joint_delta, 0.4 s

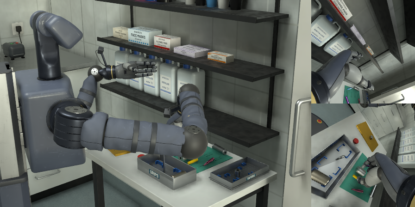R joints 80 25 -77 96 91 -73 -46, 504 0 901, 25 -11 -96, -32 93 -19, 19, tips 15 23 124, 15 71 125, 6 43 73, -10 40 65, -22 39 57. L joints 11 24 38 122 77 -64 64, 500 350 1108, 49 -86 9, -87 -50 0, 96, tips 15 12 123, 21 -106 124, 4 -106 125, -13 -107 122, -28 -104 102. Torso joints 619. Camera -145 -1388 1589, 35 88 -33, 93 -37 -2

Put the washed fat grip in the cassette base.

R471457488454458580451500t500500500i500500500m500501501r500500500l500500501 L500500500501500500500500
